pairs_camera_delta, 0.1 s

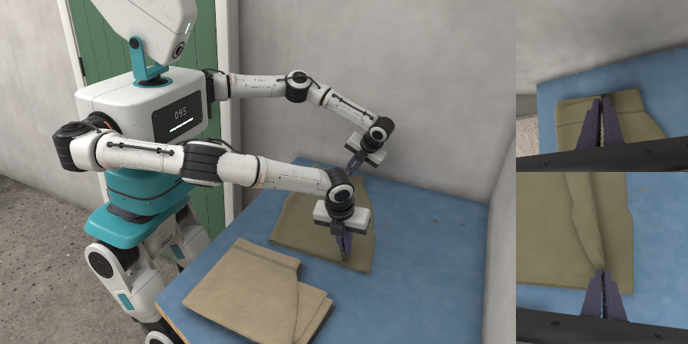R 236 205 1033, 23 68 69, 89 15 -44, 4. L 332 -5 1404, -20 49 85, 80 58 -15, 5. Base. Camera 1533, 1 -87 -50

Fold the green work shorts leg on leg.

R: position x=+1 y=+2 z=+0 rotation rx=+0.0 ry=+0.6 rz=-0.2 grip=-4 | L: position x=+1 y=+1 z=+0 grip=-2
